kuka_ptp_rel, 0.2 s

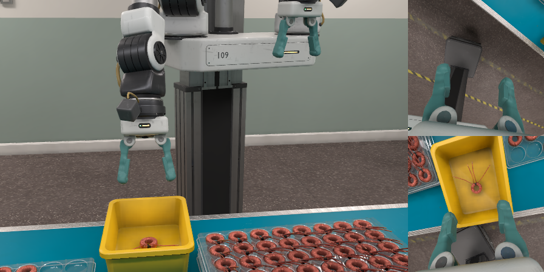R joints 35 50 4 103 15 9 -31, 467 -405 113, 31 -9 -95, -27 -96 0, 60. L joints -36 24 1 102 0 54 37, 397 -71 293, 0 0 -100, 0 -100 0, 72. Torso joints 722. Camera 1057 -572 358, -87 40 -29, 41 91 0

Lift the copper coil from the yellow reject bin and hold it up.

R: PTP_REL {A1 -0.54, A2 0.65, A3 -0.50, A4 -0.98, A5 0.25, A6 0.22, A7 0.64}
